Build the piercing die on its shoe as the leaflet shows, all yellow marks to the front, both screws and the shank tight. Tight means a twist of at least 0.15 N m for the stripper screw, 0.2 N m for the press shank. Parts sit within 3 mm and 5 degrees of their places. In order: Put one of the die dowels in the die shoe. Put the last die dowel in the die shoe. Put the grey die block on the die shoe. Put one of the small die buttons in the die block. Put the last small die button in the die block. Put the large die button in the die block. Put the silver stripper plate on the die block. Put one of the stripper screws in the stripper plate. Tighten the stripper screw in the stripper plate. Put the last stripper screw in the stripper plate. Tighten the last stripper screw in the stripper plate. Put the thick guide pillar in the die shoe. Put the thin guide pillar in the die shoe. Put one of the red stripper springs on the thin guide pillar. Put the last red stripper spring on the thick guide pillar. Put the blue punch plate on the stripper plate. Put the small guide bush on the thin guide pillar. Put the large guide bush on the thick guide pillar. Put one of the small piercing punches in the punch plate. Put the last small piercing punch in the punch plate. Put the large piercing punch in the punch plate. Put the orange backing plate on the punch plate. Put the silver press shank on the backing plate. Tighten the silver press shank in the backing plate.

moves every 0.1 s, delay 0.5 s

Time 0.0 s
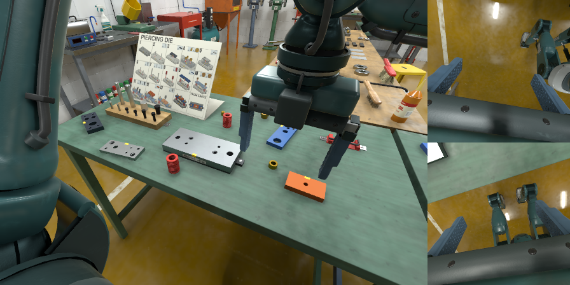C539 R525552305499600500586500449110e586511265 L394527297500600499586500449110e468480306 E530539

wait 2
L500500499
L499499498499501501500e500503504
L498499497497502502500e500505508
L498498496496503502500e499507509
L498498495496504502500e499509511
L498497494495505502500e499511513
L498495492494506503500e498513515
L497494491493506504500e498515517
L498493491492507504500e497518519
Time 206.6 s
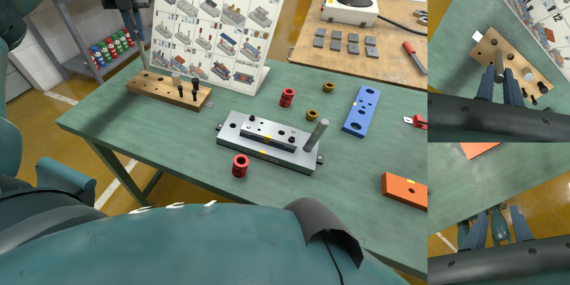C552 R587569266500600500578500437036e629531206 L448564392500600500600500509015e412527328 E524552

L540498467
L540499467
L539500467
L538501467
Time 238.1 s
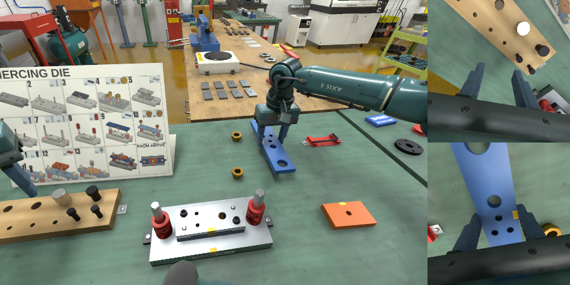C540 R541595363500600500402500482056e592537308 L413573297500600500580500561044e364535243 E492540

R482484481500482500500
R482484481500483500500e496491501
R483484481500482500500e496492501
R483485481500482500500e494493502
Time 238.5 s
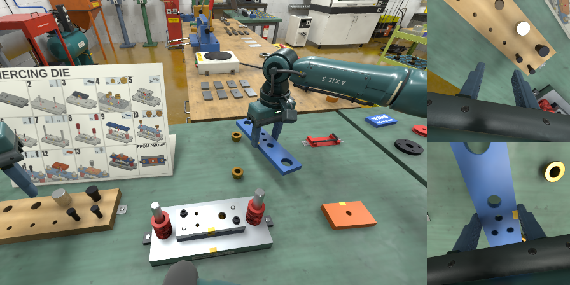C540 R533589355500600500410501456056e592535308 L413573297500600500580500561044e364535243 E492540

R482485481500482500500e492493503
R482485480500482500500e492493503
R482485480500482500500e492494503
R483485481500483501500e491494503
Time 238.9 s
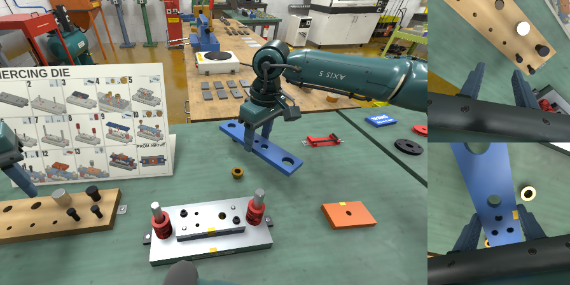C540 R526583347500600500426500433056e589532309 L413573297500600500580500561044e364535243 E492540

R482485481500483501500e490492503
R482485480500482500500e489491503
R482486480500482500500e486493504
R482488479500482500500e486494504
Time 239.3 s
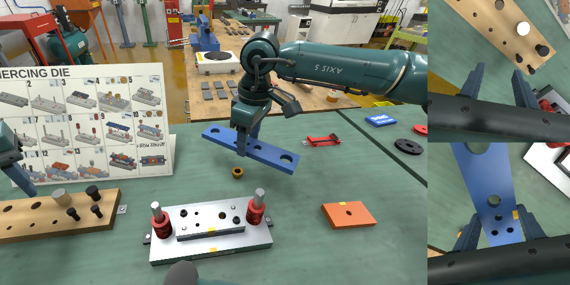C540 R518579338501600500448500414056e586530310 L413573297500600500580500561044e364535243 E492540

R482489480500482500500e486494504
R482490480500482500500e484495504
R482493480500483500500e485497504
R486498484500487500500e488498503
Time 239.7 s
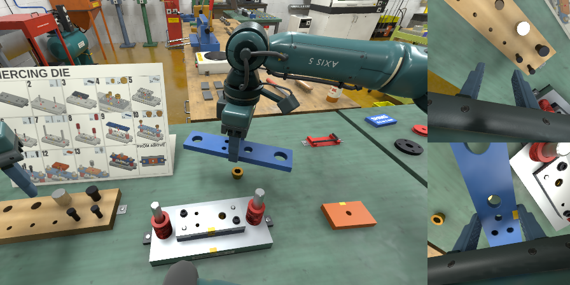C540 R510574330500600500474500403056e581527312 L413573297500600500580500561044e364535243 E492540

R491503489500492500500e493500502
R496502495e497501501
R498498498500499500500e500499500
Re500498500
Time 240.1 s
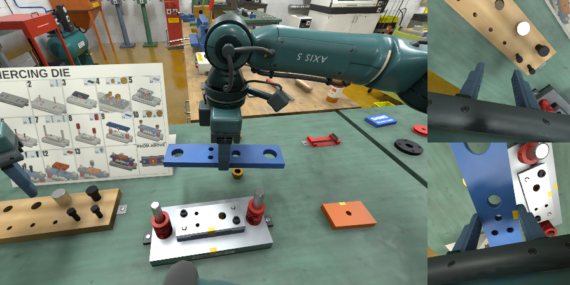C540 R502571321500600500502500400056e574525314 L413573297500600500580500561044e364535243 E492540

hold
hold
hold
hold
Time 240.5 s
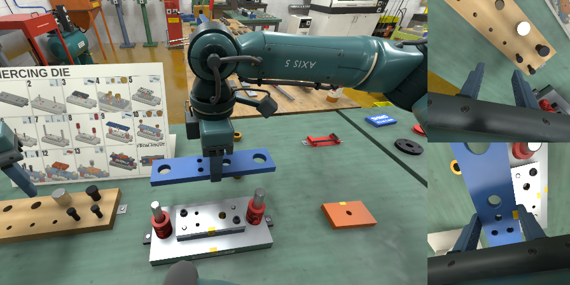C540 R498573317500600500512500401056e572526315 L413573297500600500580500561044e364535243 E492540

hold
R501495499
hold
hold
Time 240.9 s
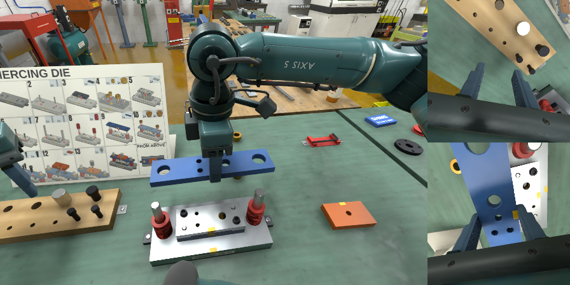C540 R498573317500600500513500401056e572526315 L413573297500600500580500561044e364535243 E492540

hold
R499496492
R498496485
R497496481
R497496480
R498496480
R498496481
